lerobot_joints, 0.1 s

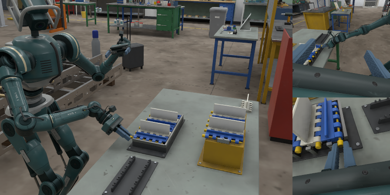R joints 44 31 -60 95 2 -61 -116, 621 -147 41, 85 0 -52, 0 -100 0, 11. L joints 17 41 24 115 -57 88 -51, 374 248 319, 18 -98 -11, -96 -16 -22, 110. Torso joints 407. Base. Camera 1089 -1216 709, -31 87 -37, 94 35 2
{"right_j1.pos": 43.8, "right_j2.pos": 31.0, "right_j3.pos": -60.4, "right_j4.pos": 95.2, "right_j5.pos": 1.7, "right_j6.pos": -61.3, "right_j7.pos": -115.9, "right_grip.pos": 10, "left_j1.pos": 17.5, "left_j2.pos": 40.6, "left_j3.pos": 23.5, "left_j4.pos": 115.0, "left_j5.pos": -56.6, "left_j6.pos": 88.4, "left_j7.pos": -50.9, "left_grip.pos": 100, "t1.pos": 406.7, "forward.pos": 0.0, "left.pos": 0.0, "turn_left.pos": 0.0}

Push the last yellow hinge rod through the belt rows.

{"right_j1.pos": 44.6, "right_j2.pos": 30.2, "right_j3.pos": -60.4, "right_j4.pos": 93.1, "right_j5.pos": 2.1, "right_j6.pos": -60.4, "right_j7.pos": -116.3, "right_grip.pos": 0, "left_j1.pos": 17.5, "left_j2.pos": 40.6, "left_j3.pos": 23.5, "left_j4.pos": 115.0, "left_j5.pos": -56.6, "left_j6.pos": 88.4, "left_j7.pos": -51.0, "left_grip.pos": 100, "t1.pos": 406.7, "forward.pos": 0.1, "left.pos": 0.2, "turn_left.pos": 0.0}
